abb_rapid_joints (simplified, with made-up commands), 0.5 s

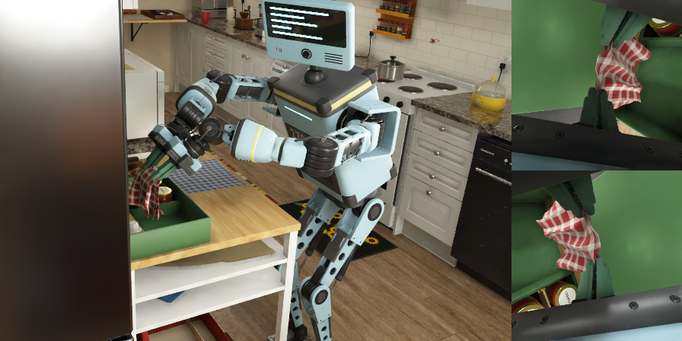R joints 127 -3 -106 52 -110 49 155, 745 64 206, 74 19 -64, 65 0 76, 2. L joints 116 30 -84 77 60 -55 -41, 747 145 207, 74 -21 -64, -65 1 -76, 3. Torso joints 424. Base. Camera 1272 1507 848, -49 -78 -39, -86 51 6
T_ROB_R: MoveAbsJ [126.9,-3.4,-106.0,52.3,-109.7,49.2,155.2], v10, fine, tool0;
T_ROB_R: g_MoveTo 2.5;
T_ROB_L: MoveAbsJ [115.5,29.8,-83.7,76.7,59.7,-54.6,-40.9], v10, fine, tool0;
T_ROB_L: g_MoveTo 2.9;
Set_torso [424.0];
Set_base [0.0,0.0,0.0];

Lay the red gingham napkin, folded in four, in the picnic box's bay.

T_ROB_R: MoveAbsJ [122.2,-5.3,-108.8,48.0,-116.9,42.9,159.2], v100, fine, tool0;
T_ROB_R: g_MoveTo 1.6;
T_ROB_L: MoveAbsJ [110.9,28.4,-84.3,73.2,53.0,-47.3,-39.6], v100, fine, tool0;
T_ROB_L: g_MoveTo 1.6;
Set_base [0.0,0.1,0.0];
